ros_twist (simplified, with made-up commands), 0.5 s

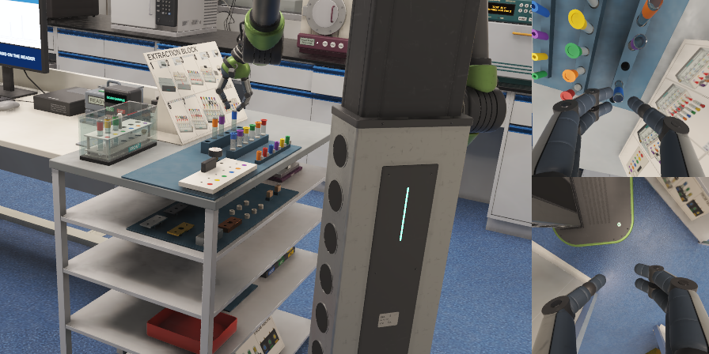R 151 -224 713, 0 0 -100, 100 0 0, 39, tips 0 -29 145, 12 28 147, -12 28 147. L 693 104 982, 0 0 -100, 50 86 0, 20, tips 0 19 146, 12 -18 147, -12 -18 147. Base. Camera -1176 649 1435, 89 -32 -33, -31 -95 7

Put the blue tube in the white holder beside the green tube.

right_twist: {linear: {x: 0.000, y: 0.000, z: 0.000}, angular: {x: 0.00, y: 0.00, z: 0.00}}
right_gripper: {position: 0.040}
right_thumb: {thumb_x: 0.000, thumb_y: 0.000, thumb_z: 0.000}
right_index: {index_x: 0.000, index_y: 0.000, index_z: 0.000}
right_middle: {middle_x: 0.000, middle_y: 0.000, middle_z: 0.000}
left_twist: {linear: {x: 0.001, y: 0.000, z: -0.022}, angular: {x: 0.00, y: 0.00, z: 0.00}}
left_gripper: {position: 0.020}
left_thumb: {thumb_x: 0.000, thumb_y: 0.000, thumb_z: 0.000}
left_index: {index_x: 0.000, index_y: 0.000, index_z: 0.000}
left_middle: {middle_x: 0.000, middle_y: 0.000, middle_z: 0.000}
cmd_vel: {linear: {x: 0.000, y: 0.000}, angular: {z: 0.000}}
